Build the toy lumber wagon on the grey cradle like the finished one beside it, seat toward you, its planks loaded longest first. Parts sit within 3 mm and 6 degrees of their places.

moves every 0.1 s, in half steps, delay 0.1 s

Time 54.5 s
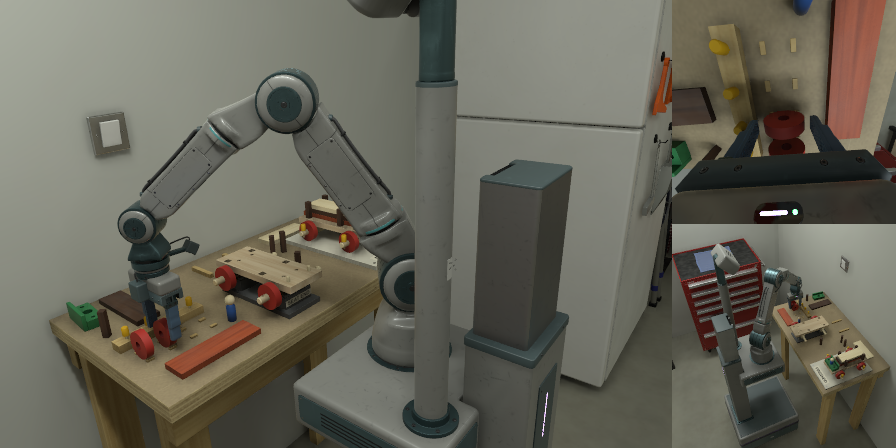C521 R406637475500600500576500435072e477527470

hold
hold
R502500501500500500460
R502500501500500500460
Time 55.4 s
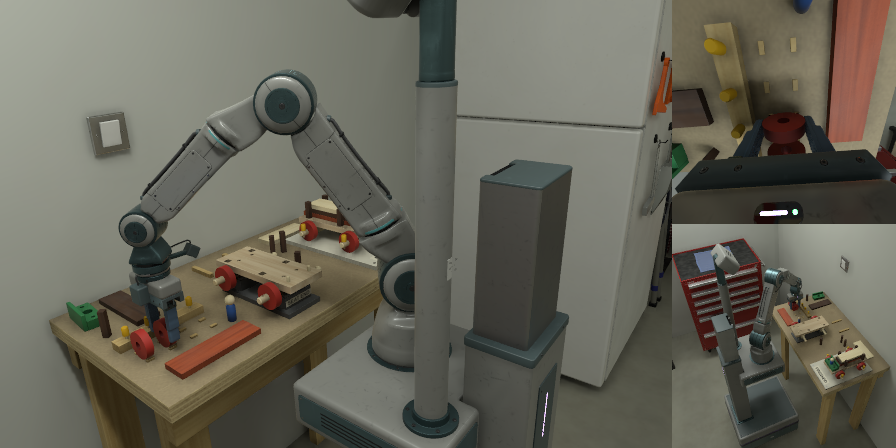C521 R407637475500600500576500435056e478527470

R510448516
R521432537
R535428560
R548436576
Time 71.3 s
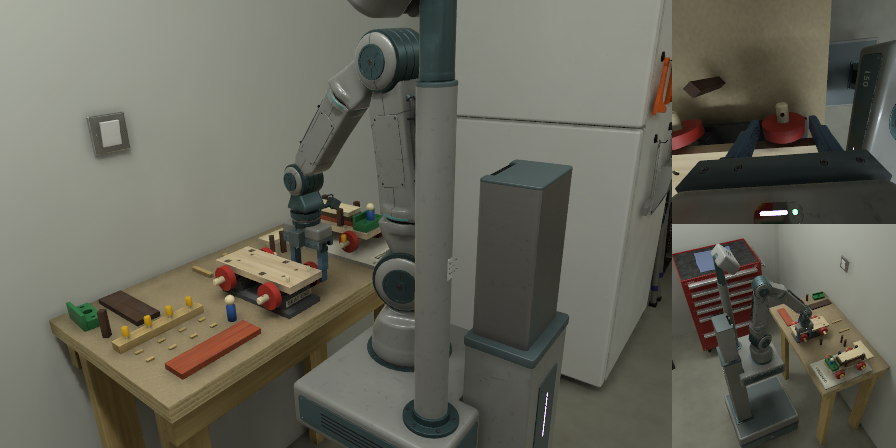C521 R478633522499600500576500435069e522513475

R500480500
R497460500
R496438499
R480430496
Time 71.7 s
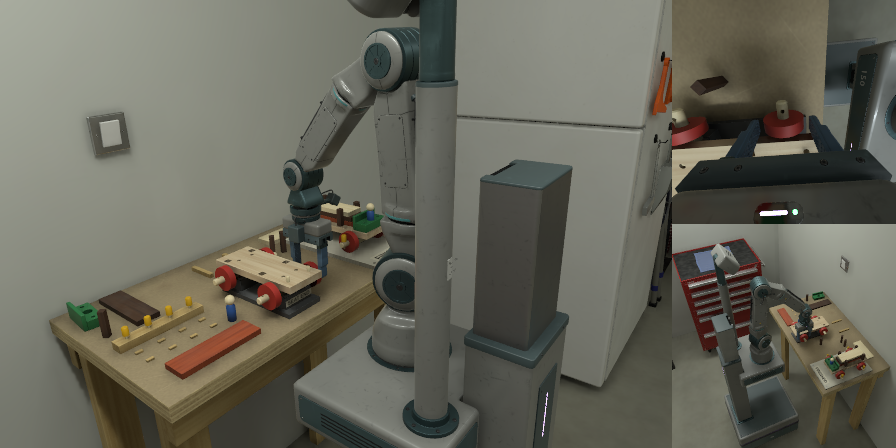C521 R478627522499600500576501435069e527513473

R451438486
R421458479
R400478472500502500500
R392496469
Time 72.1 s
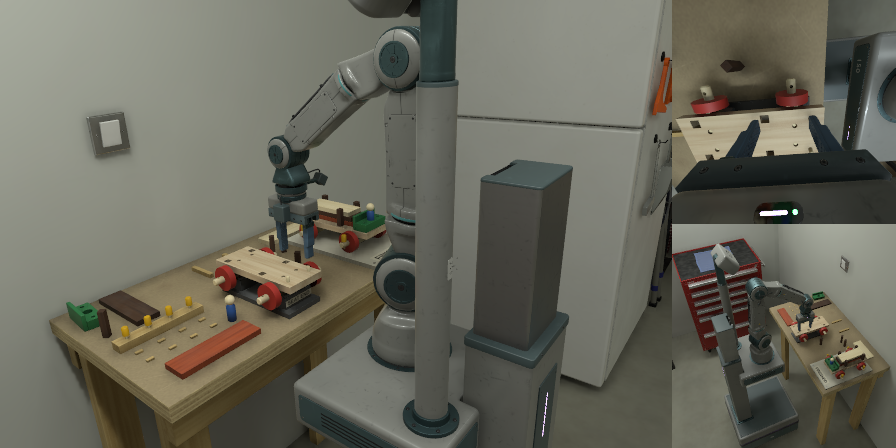C521 R466616519499600500576501435069e525513472

R387508468
R387514468
R390520468500502500500
R392526469e408522502
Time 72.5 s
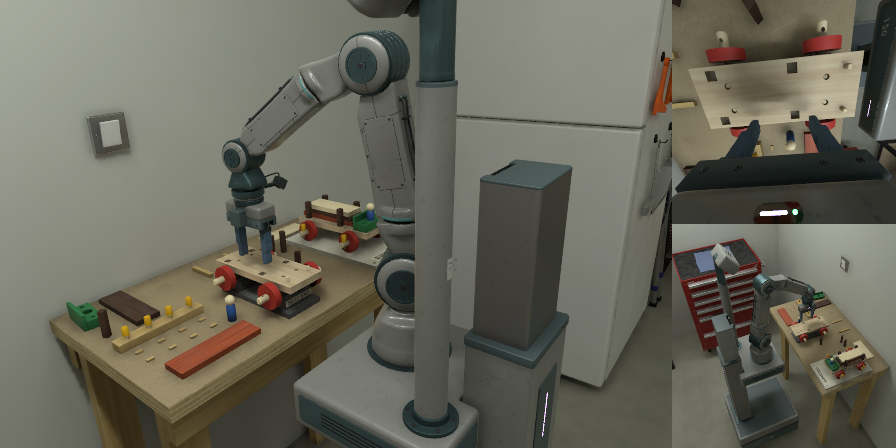C521 R443617512500600500575500434069e508515476

R390530468
R393534471500502503500
R403538474
R422538480
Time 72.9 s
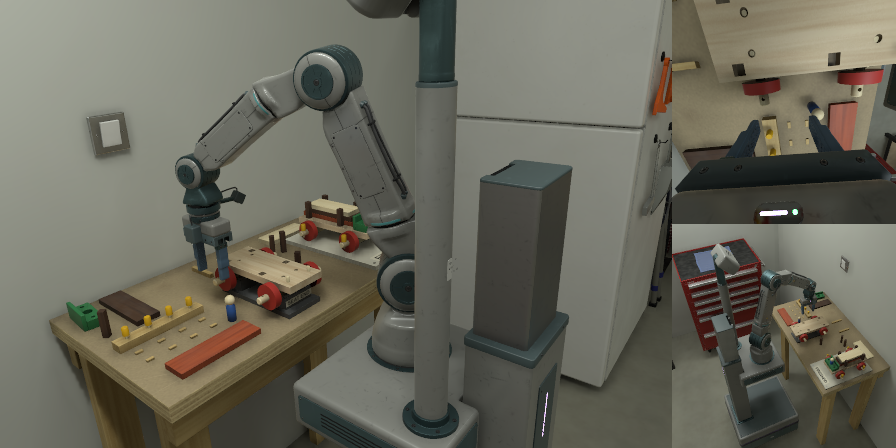C521 R421623506500600500574500433069e489522476

R448532487
R474520493
R491508498
R498502499
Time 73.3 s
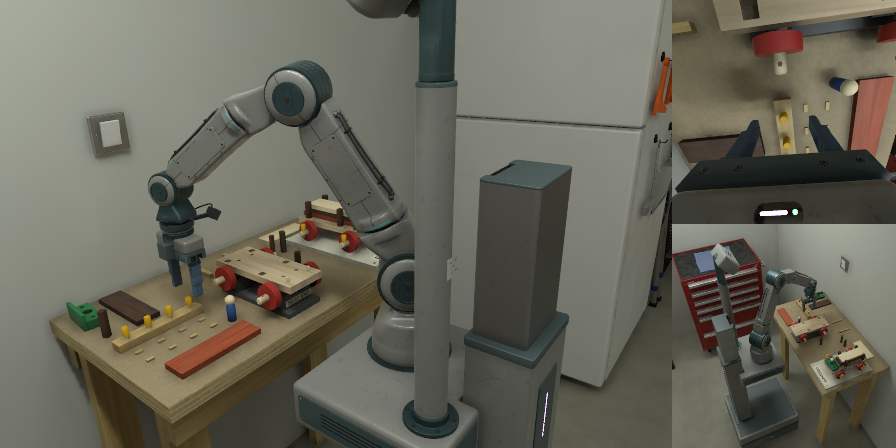C521 R411629504499600500574501433069e482525476

hold
hold
R502508501500500500461
R502518501
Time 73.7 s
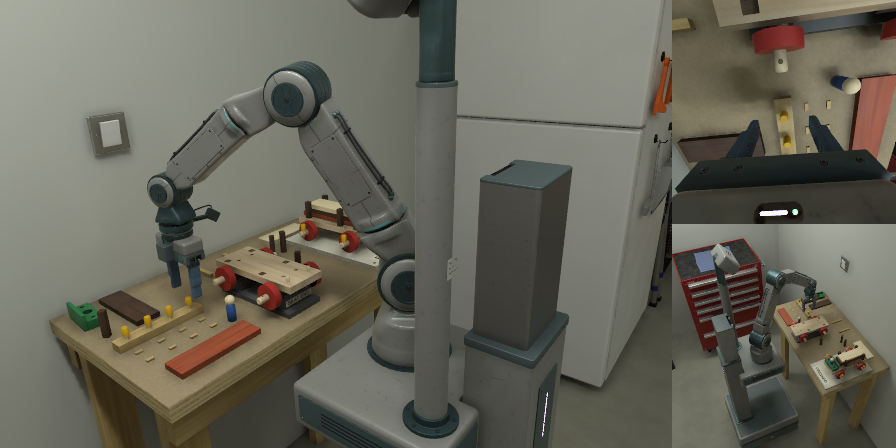C521 R411630504499600500574501433054e482525476

R500526500
R500530500
R500526500
R499520502
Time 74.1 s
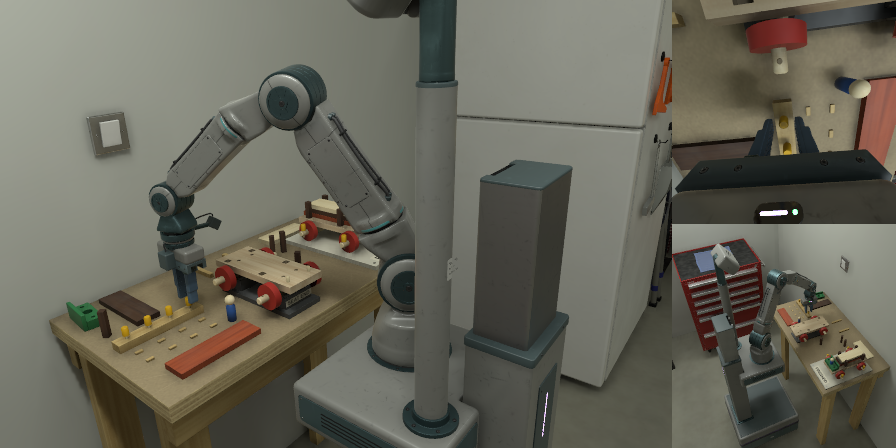C521 R411635504499600500574501433030e479527477

hold
R500504500
hold
hold
R500500500501500498470
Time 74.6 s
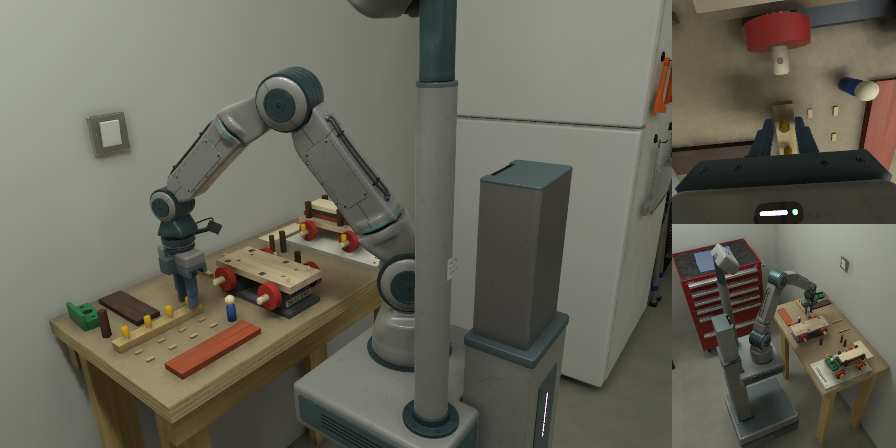C521 R411637504499600500574501433030e478527477

hold
R500500500500500500500
hold
R502492501
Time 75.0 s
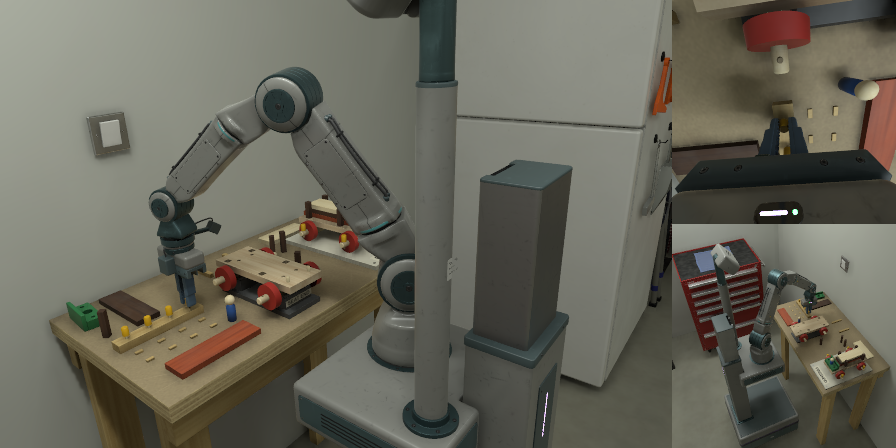C521 R411637504499600500574501433012e478527477

R500480500
R502458504
R505436507
R517422520
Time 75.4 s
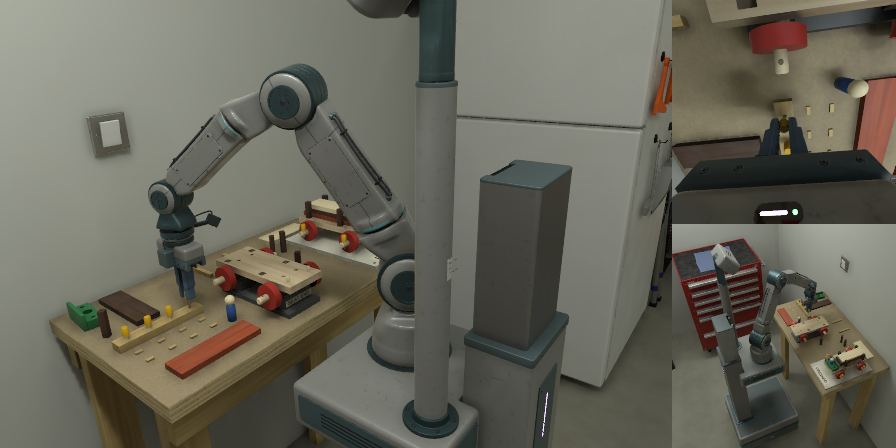C521 R411629504499600500574501433012e482525477

R537422540
R553432562500498500500
R563444574
R568458577498498499500
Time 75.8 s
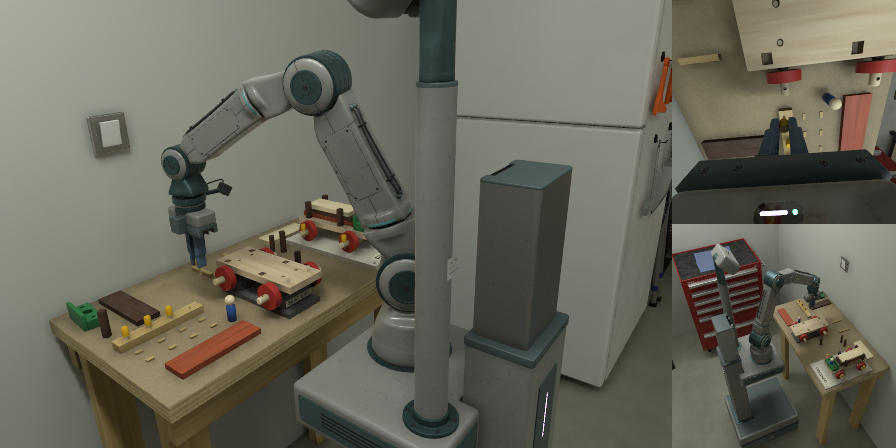C521 R421615515499600500575501434012e493520478

R571470580
R572480581500498500500
R574488583
R574498583500498500500
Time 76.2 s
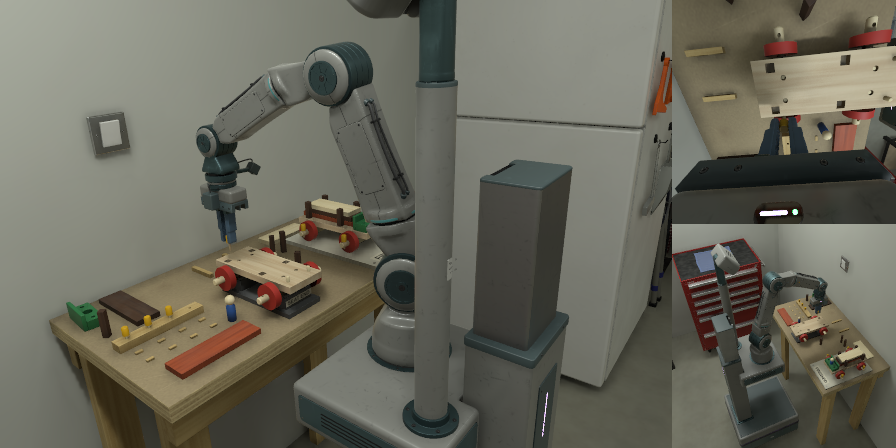C521 R436610532498600500576501435012e501518482

R573510584e505500515
R566526576501498498500
R556542564501498498500
R540548545
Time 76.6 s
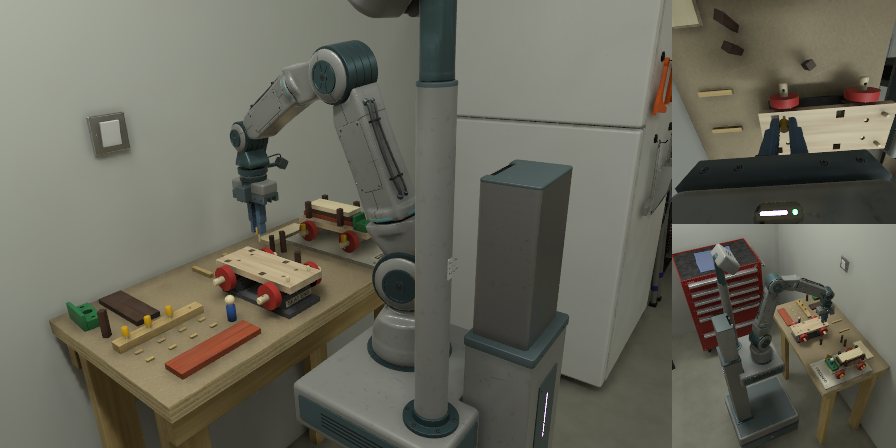C521 R450615547499600500577501436012e501518486

R522542524
R508528507
hold
hold
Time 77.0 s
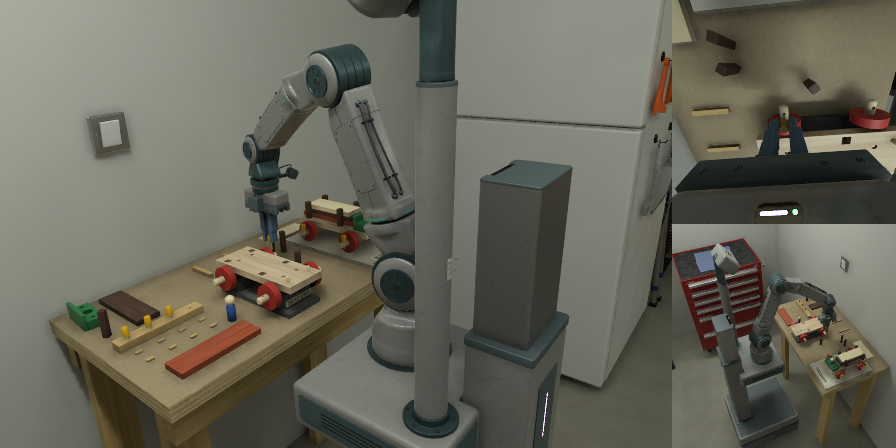C521 R453621550499600500577500436012e499520488

hold
R500500500
R500504500
R500510500
R500512500
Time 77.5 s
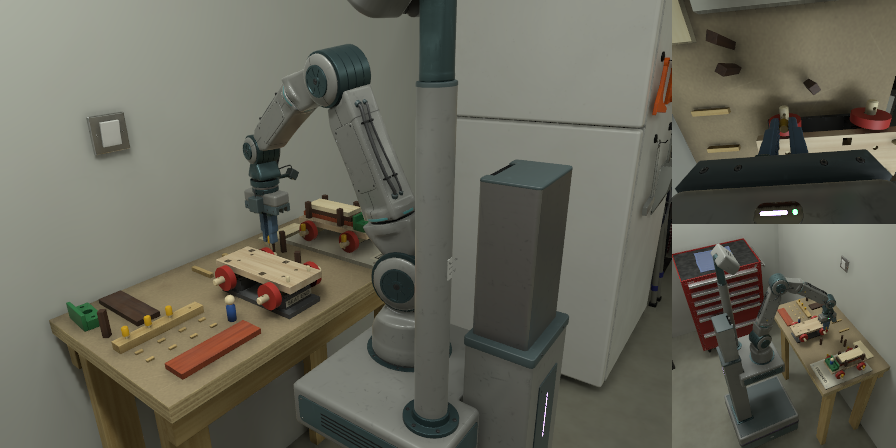C521 R453622550499600500577501436012e499520489

R500512500
R500510500
R500512500
R500512500
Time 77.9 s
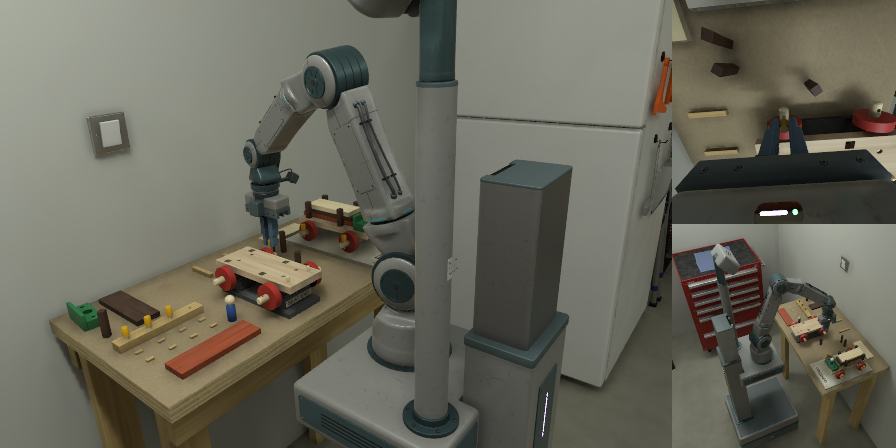C521 R453624550499600500577501436012e498520489

R500512500
R500512500
R500512500
R500512500
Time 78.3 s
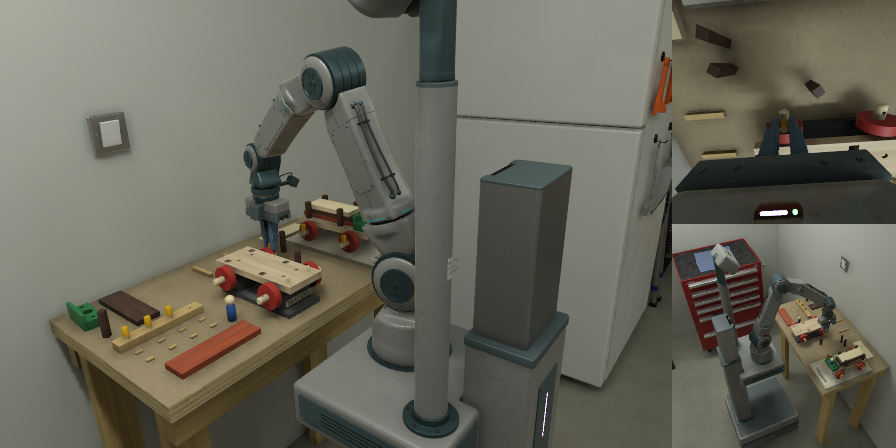C521 R453627550499600500577500436012e496521490

R500510500
hold
R500502500
hold
